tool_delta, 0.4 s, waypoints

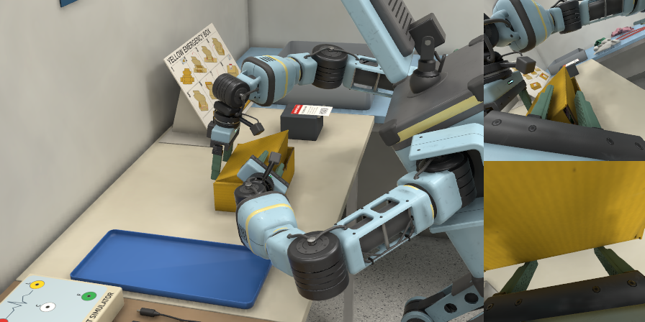R -84 770 1618, -17 99 4, -24 -1 -97, 100. L 43 724 1532, 25 0 97, 75 63 -19, 38. Base. Camera 1690, -2 42 91, 100 4 0

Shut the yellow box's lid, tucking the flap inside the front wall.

R488491465500493499500 L499517505487480478524 B500500500
